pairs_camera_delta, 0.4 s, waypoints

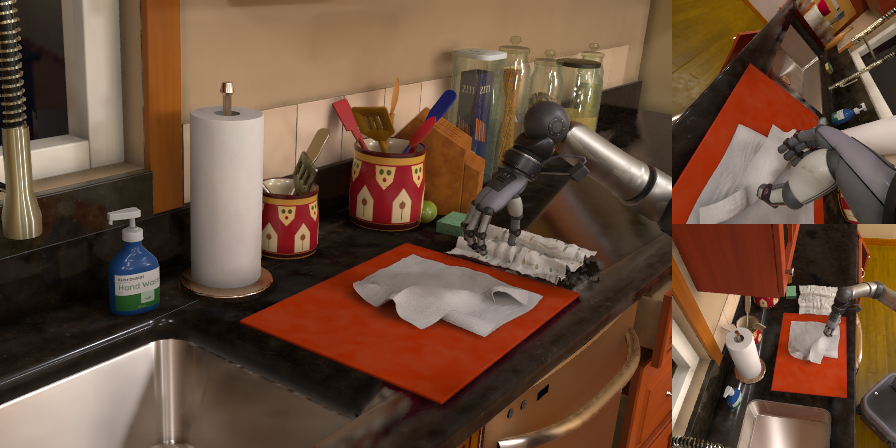R 253 31 1323, 6 91 41, -90 23 -38, 44, tips 12 11 105, 18 67 105, 3 68 105, -10 68 102. Camera 1487, 5 -94 -33

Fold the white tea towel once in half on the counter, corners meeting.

position x=-51 y=+7 z=-21 rotation rx=-1.8 ry=+28.5 rz=+13.9 grip=+1 thumb thumb_x=+0 thumb_y=+0 thumb_z=+0 index index_x=+0 index_y=+1 index_z=+0 middle middle_x=+0 middle_y=+0 middle_z=+0 ring ring_x=+0 ring_y=+0 ring_z=+0
